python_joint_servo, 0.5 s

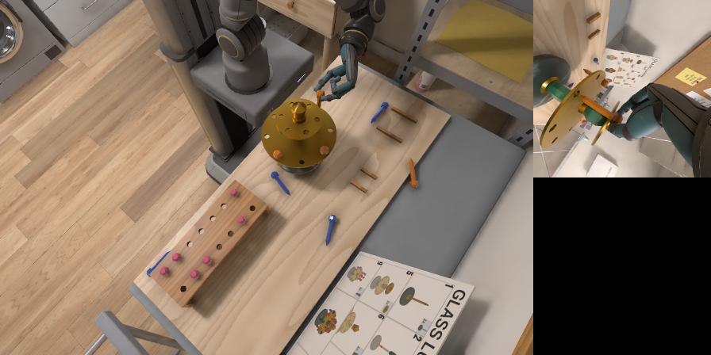R joints -4 7 32 128 -67 97 60, 337 -23 200, -39 -87 -31, 91 -41 0, 8, tips 13 25 104, 13 54 105, 6 37 53. Torso joints 524. Base. Camera 569 -425 804, -30 24 -92, 76 64 -8
arm.servo_j([-0.073, 0.124, 0.561, 2.233, -1.174, 1.698, 1.047])
arm.gripper.move(0.008)
arm.move_thumb(0.013, 0.025, 0.104)
arm.move_index(0.013, 0.054, 0.105)
arm.move_middle(0.006, 0.037, 0.053)
torso.move(0.524)
base.move(0.000, 0.000, 0.000)

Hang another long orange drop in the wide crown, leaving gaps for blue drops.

arm.servo_j([-0.106, 0.309, 0.539, 2.261, -1.214, 1.689, 1.249])
arm.gripper.move(0.000)
arm.move_thumb(0.014, 0.035, 0.102)
arm.move_index(0.014, 0.044, 0.102)
